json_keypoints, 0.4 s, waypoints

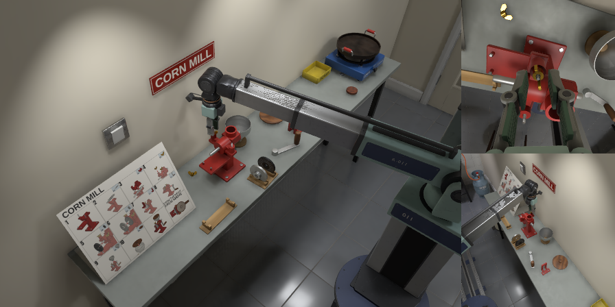R 271 -801 222, 0 0 -100, -96 -27 0, 26. Base. Camera 1062 -35 1275, -51 -44 -74, -65 76 0
{"arm": {"points": [270.7, -800.4, 342.4, 292.7, -794.6, 222.4, 248.4, -806.8, 222.5]}, "base": [0.0, 0.0, 0.000]}

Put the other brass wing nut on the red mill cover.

{"arm": {"points": [307.2, -806.3, 376.4, 337.2, -802.2, 256.4, 276.8, -811.0, 256.5]}, "base": [-0.1, 0.0, 0.000]}
